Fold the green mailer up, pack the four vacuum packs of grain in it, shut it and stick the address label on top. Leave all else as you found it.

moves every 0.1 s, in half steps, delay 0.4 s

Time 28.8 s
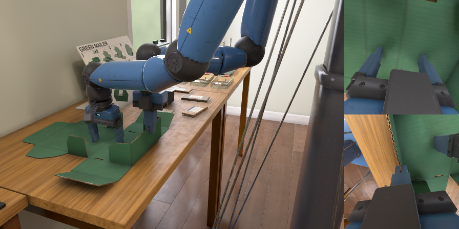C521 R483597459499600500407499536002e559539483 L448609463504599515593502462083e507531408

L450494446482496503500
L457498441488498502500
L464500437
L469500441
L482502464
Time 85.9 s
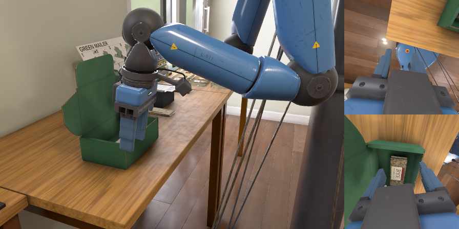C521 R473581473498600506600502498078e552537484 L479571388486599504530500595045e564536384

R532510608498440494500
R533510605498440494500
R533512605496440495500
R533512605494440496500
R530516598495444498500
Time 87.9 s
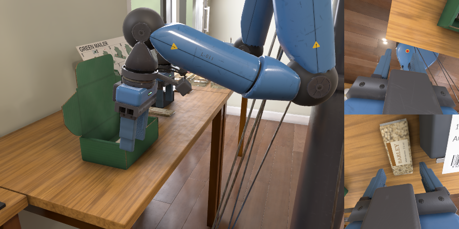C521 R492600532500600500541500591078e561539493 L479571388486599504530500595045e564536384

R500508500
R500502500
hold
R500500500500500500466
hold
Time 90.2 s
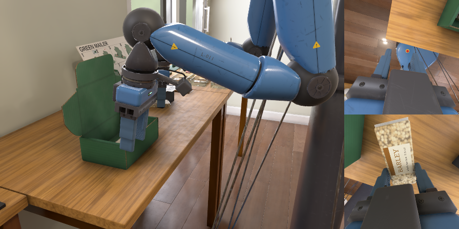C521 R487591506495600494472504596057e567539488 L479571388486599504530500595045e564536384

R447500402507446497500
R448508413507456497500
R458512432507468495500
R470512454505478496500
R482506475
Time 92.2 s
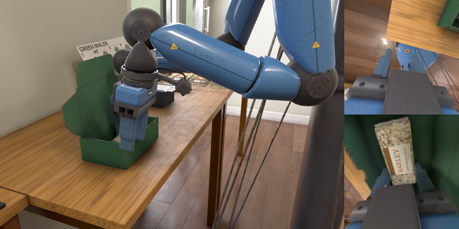C521 R466602462500600499406500535057e543535481 L479571388486599504530500595045e564536384

hold
hold
hold
R500474500
R500448500
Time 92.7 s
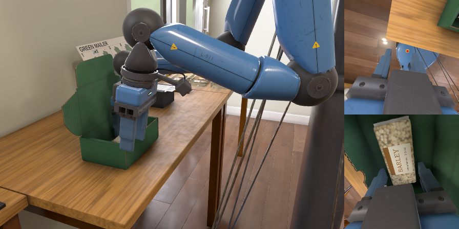C521 R466603462500600500407500536072e543535481 L479571388486599504530500595045e564536384

R500440500
R505444507500502500506
R520452544497520503500
R537464582495538508500
R546470600493546511500
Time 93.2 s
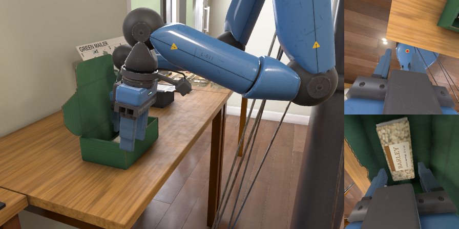C521 R466597462500600500407500536072e544535481 L479571388486599504530500595045e564536384

R546472607492548512500
R544476607493548509500
R542478606493546509500
R538480608493546509500
R539482609494546507500
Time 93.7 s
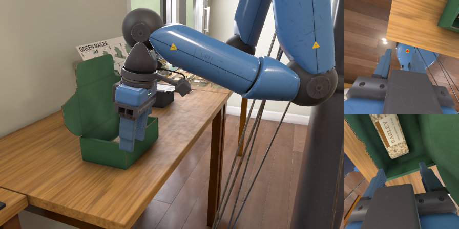C521 R472585477494600497418496557078e555538486 L479571388486599504530500595045e564536384

R537486612494544507500
R537490612494542507500
R536492615494542507500
R534494615496540506500
R532500616495538504500
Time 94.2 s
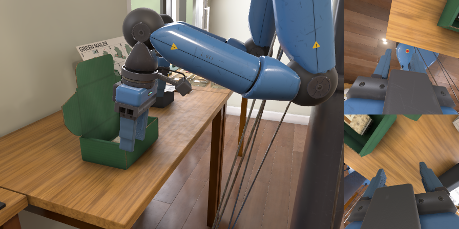C521 R483578506483598494450497587078e568540488 L479571388486599504530500595045e564536384

R531504617495538504500
R531508617497538503500
R531512617498536501500
R529516617497532499500
R527520618497530499500
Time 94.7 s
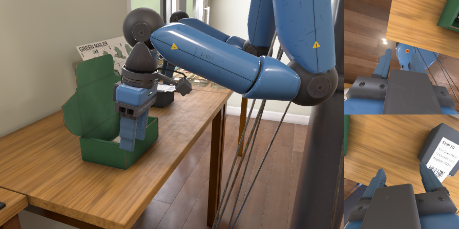C521 R493576537475597495486501599078e567539490 L479571388486599504530500595045e564536384

R528526615499528498500
R527530614501526497500
R525536614503524497500
R527540612502522495500
R525546608502518493500
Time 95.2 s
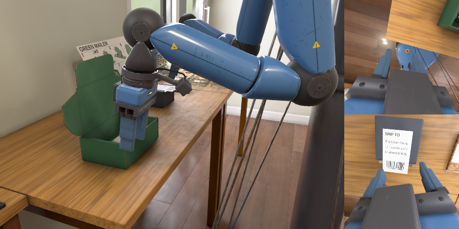C521 R501580569473596500517505598078e560537503 L479571388486599504530500595045e564536384

R523548602504516492500
R520542582506512493500
R515532558505508496500
R509516531503504497500
hold
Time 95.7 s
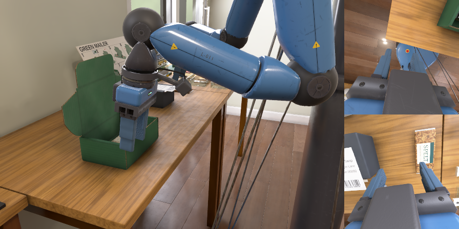C521 R508590599477597505538504593078e554530523 L479571388486599504530500595045e564536384

R500500500
hold
R499504503
R496524506
R492542507
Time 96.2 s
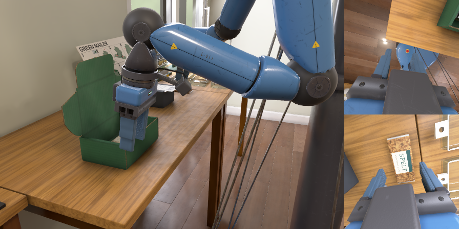C521 R511597612481598509543500590078e552524535 L479571388486599504530500595045e564536384

R491542505
R493534503
R496524501
R498514501
R498504501
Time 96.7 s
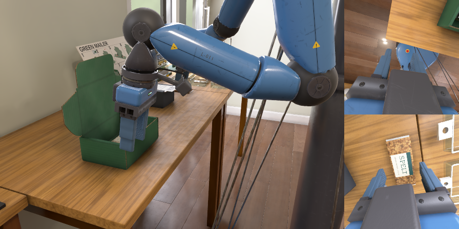C521 R510603613481598509543500590078e550522537 L479571388486599504530500595045e564536384

hold
R500500500
R500500500500500500466
hold
hold
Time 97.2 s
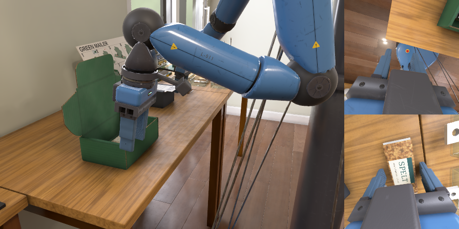C521 R508609614481598509543500590078e548518541 L479571388486599504530500595045e564536384

hold
hold
hold
hold
hold
R504480499
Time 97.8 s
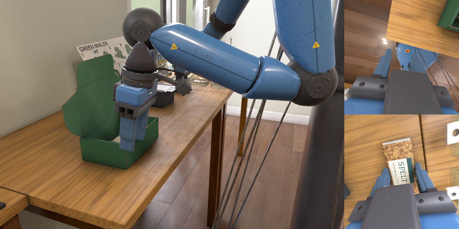C521 R508609614481598509543500590057e548518541 L479571388486599504530500595045e564536384

R508458493
R503450469501496502500
R496448444501490504500
R492446428503488503500
R489444412503486503500
R483444397501482504500
R480448388501478504500
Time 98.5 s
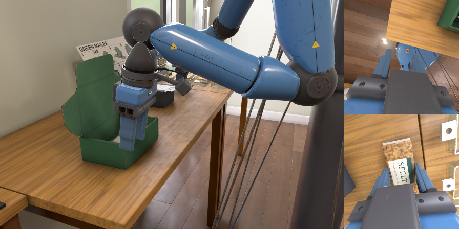C521 R509601611481598509542500591057e551524534 L479571388486599504530501595045e564536384

R479452386501476502500
R476460385503474501500
R473466382503472501500
R470474379500470500500
R468480380500468500500
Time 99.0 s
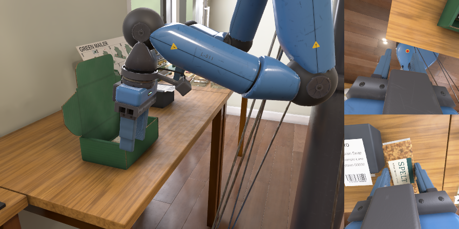C521 R506586586476597509528498596057e558536511 L479571388486599504530501595045e564536384

R467486378500466500500
R465490378500466500500
R464496379500464500500
R464500379501462497500
R462504380501462497500
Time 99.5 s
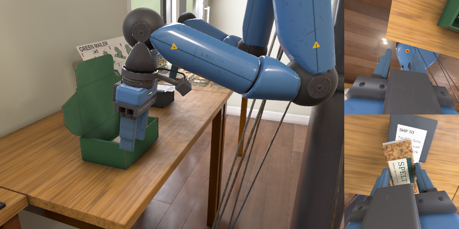C521 R499578554474597505502495600057e566539493 L479571388486599504530501595045e564536384

R459506379499460498500
R457508379497460499500
R456512382497458497500
R456514382499456496500
R454516383499456496500
